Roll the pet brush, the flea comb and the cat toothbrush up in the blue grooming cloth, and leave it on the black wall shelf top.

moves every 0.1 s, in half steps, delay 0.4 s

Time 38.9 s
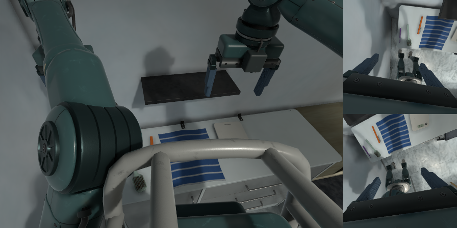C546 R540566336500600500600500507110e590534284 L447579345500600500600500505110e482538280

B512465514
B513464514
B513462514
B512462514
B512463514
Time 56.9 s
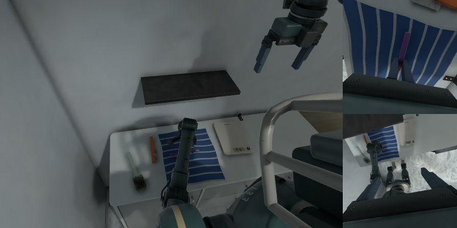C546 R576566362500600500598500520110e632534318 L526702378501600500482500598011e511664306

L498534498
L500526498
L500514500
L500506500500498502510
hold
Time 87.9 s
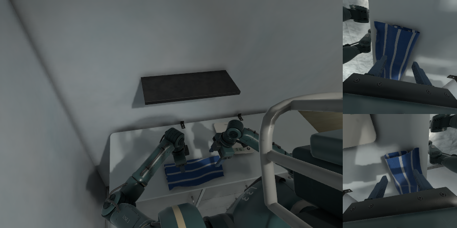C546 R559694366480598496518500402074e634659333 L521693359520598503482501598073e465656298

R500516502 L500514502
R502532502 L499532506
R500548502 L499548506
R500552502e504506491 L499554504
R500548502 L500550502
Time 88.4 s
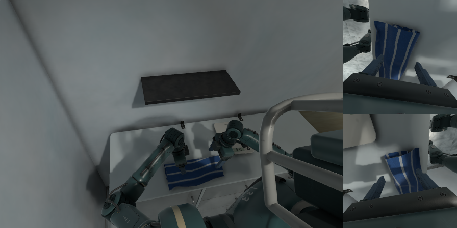C546 R559694366480598496518500402084e634659333 L521694359520598503481500598084e465656298

R502540500 L498540502
R500526500 L500526500
R500512500500500502476 L500512498502500500460
R500504500 L500504500502500500460
R500504500500500500500 L500504500500500500461
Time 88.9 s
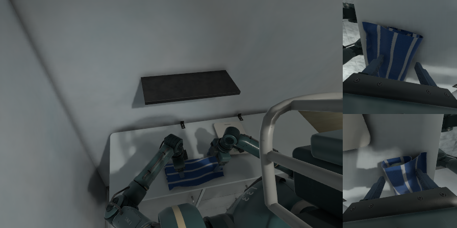C546 R559706367480598496518500402084e634661330 L520706360520598503481501598084e467659296

hold
hold
hold
L500500500500500500490
L500490500500500500490
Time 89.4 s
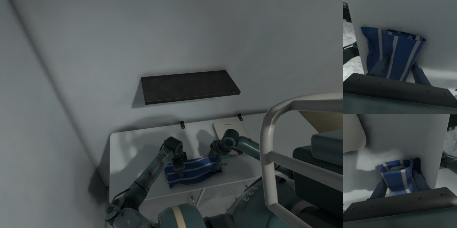C546 R559709367480598496518500402060e634661329 L520709360520598504481500598060e468660295

L498482500500500500490
L500484502
L500490502
hold
L500498500
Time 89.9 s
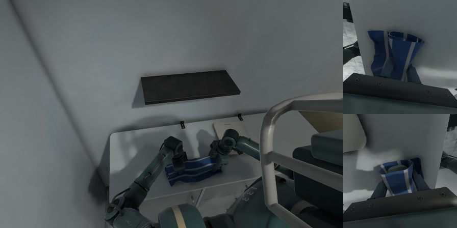C546 R559709367480598496518500402060e634661329 L520707360520598503481500598029e468660295

hold
hold
hold
hold
R500502500500500500497 L500500500500500500497
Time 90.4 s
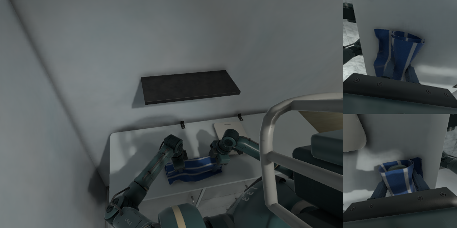C546 R559709367480598496518500402060e634661329 L520706360520598504481500598026e467659296

R500502500500500500497 L500500500500500500497
R500502500500500500497 L500500500500500500497
hold
R500502500502500500497 L500500500500500500497
L500500500500500500497
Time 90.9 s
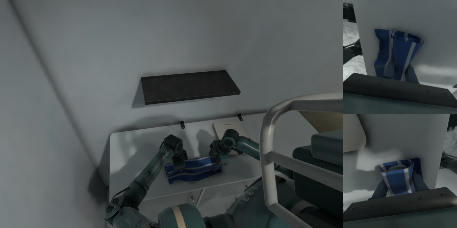C546 R559709367480598496518500402057e634661329 L520706360520598504481500598025e467659296

R500502500500500500497 L500500500500500500497
R500502500500500500497 L500500500500500500497
R500500500500498500497 L500498502500500500497
R500498500 L500496500500500500497e493494503
R500492500500500500500 L500492500
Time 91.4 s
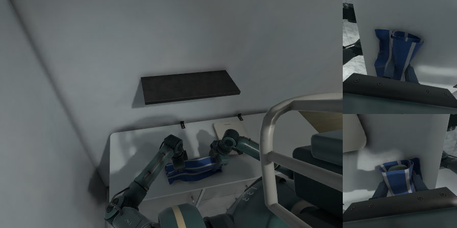C546 R559709367480598496518500402055e634662329 L520706360520598503482500598024e467659296

R500484500 L498486500500498500497
R500482500500500500497 L500482502500500500497
R500484500500500500497 L500484502
R500490500 L500490502
hold
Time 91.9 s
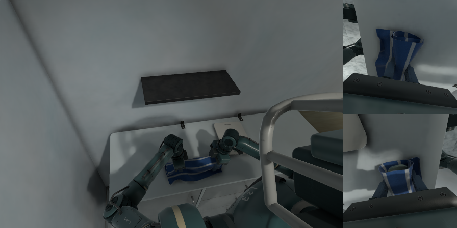C546 R559708367480598496518500402055e634661329 L520704360521598503481500598024e466658296

hold
hold
hold
hold
hold
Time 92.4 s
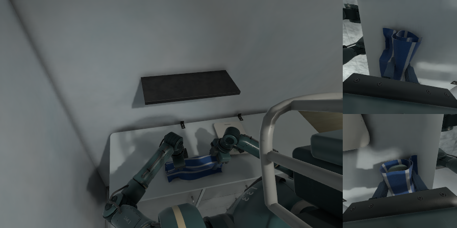C546 R559705367480598496518500402055e634661330 L520702360520598503482500598024e466657297

hold
R500484500 L500484500
R500464502 L500464500502498500500
R498436508506498501500 L498438508506498501500
R497416516510498502497 L497416516510500502500
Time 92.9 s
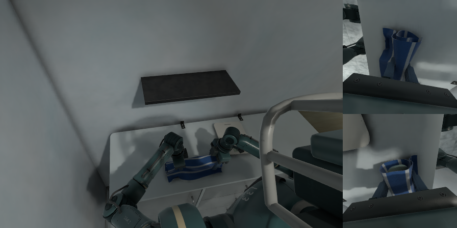C546 R559705367480598496518500402055e634661330 L520702360520598503482500598024e466657297

R494402527516500503500 L494400527516500503500
R493396533520500504497e497466536 L493394535522500504500
R493392533522498504497e496462538 L493392535524500503500
R494390529522498504500e491460537 L494390531522498502500
R494390519520498502500e487460536 L495390524520498504500
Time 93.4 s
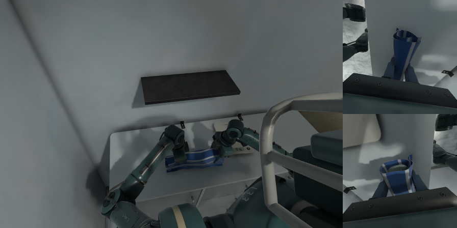C546 R559691369478598501518505402055e634658333 L520687362519598509482495598024e465655300

R495388515516498501500 L496386518518500504500e492448539
R496388509514498503500e490444541 L497386514516500503500e480428539
R496388507514498503500e505420548 L498386512516498503500e473412535
R498388508514498503500e514400550 L500386512516498501500e474406529
R498388510512498502500e518388544 L499386514516498501500e474398525
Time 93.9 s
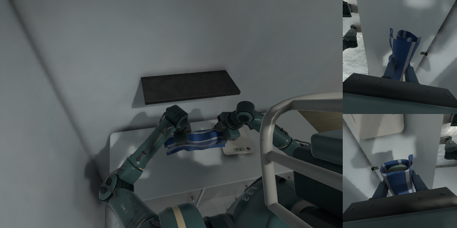C546 R557658377475594522518526405055e631646344 L518655370516595528483474595024e463642310

R497390516510498502500e515384536 L496390520512498500500e483398521
R495392524508498502500e505390526 L494392527510498500500e494398519
R493398535504500501500e496398518 L493396537e501400515
R493404545e483412513 L491402547e509408516
R490420559e472438509 L488418561e525430519
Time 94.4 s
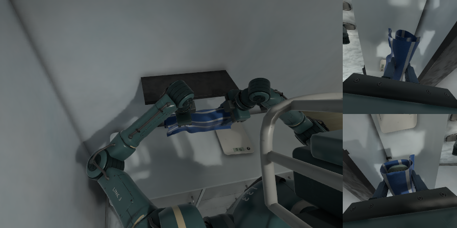C546 R556628380472590533517539409055e634620356 L517625373513591540483462591024e457617318

R487440573e464454505 L485438575e534452523
R484466589e460466504 L482466588e536468522
R482486600e454476503 L480484600504498501500
R481502606e449480502 L476498607
R480508608e443474499 L478502610
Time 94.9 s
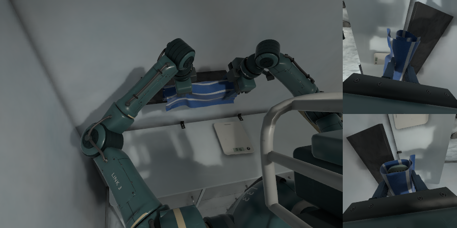C546 R554606391472590535516540410055e631602359 L516603384514590542483461590024e459598322

R483508603502498498500 L479504604
R486508589 L480502590
R490508559 L484504558
R496506532 L490502531
R500506512 L493500513
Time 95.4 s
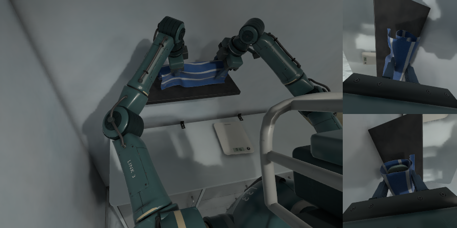C546 R549603418472590534516540410055e618593359 L511600411514590542484461590024e473590329

L497498504
hold
hold
hold
hold
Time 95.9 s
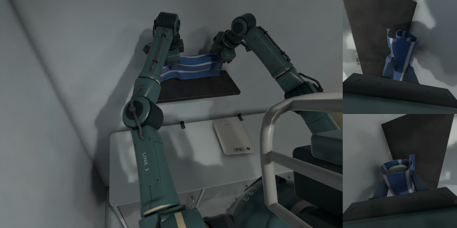C546 R547604429472589535517541410055e606588358 L508601422514589543484460590024e486585333

hold
hold
R504516499496500497500 L498510498496498499500
R505526497491500496500 L499522496492498498500
R504540493484500497500 L500538492486498497500
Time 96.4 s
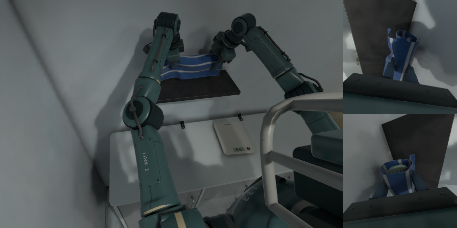C546 R547604429472589536517541410055e606588358 L508601422513589543484459590024e486585333

R505550485478500496500 L499550485480498496500
R507552475475498493500 L503550474476498495500
R509546467475498493500 L505546466475498495500
R509542463475500495500 L506540462475498495500
R509538465476500495500 L505536464476498495500
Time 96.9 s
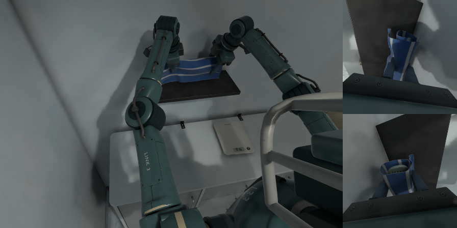C546 R547610427473592527517532407055e604589358 L509608421515593534483468593024e488587334

R507528477484500497500 L503528476482498496500
R502518488492498498500 L499518485490498498500
R501508494496498499500
L499504496
hold
